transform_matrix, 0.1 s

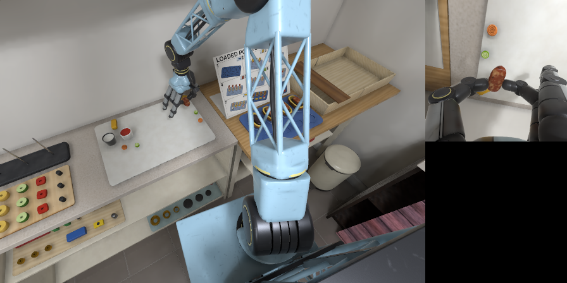R 727 55 84, 6 1 -100, -34 94 -1, 24, tips 0 -26 158, 30 103 173, 0 21 160, -30 99 174. Camera 8 178 761, 54 -20 -82, -35 -94 0
matrix: -0.938 -0.340 0.064 0.727 -0.340 0.940 0.015 0.055 -0.065 -0.008 -0.998 0.084; gripper: 0.024; thumb: 0.000 -0.026 0.158; index: 0.030 0.103 0.173; middle: 0.000 0.021 0.160; ring: -0.030 0.099 0.174

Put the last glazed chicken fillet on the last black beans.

matrix: -0.950 -0.307 0.053 0.680 -0.308 0.952 0.008 0.020 -0.052 -0.009 -0.999 0.086; gripper: 0.009; thumb: 0.000 -0.023 0.156; index: 0.030 0.110 0.169; middle: 0.000 0.017 0.158; ring: -0.030 0.099 0.175
